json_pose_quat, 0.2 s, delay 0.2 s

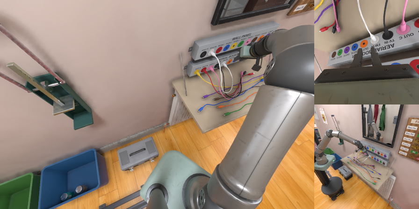R 733 151 1033, 48 32 -82, -55 83 0, 22. Camera -12 190 1476, 42 31 -85, 59 -81 0
{"arm": {"position": [0.733, 0.151, 1.033], "rotation": [0.289, -0.276, 0.912, 0.089], "gripper": 0.022}}

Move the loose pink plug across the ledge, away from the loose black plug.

{"arm": {"position": [0.787, 0.091, 0.982], "rotation": [0.298, -0.170, 0.938, 0.053]}}
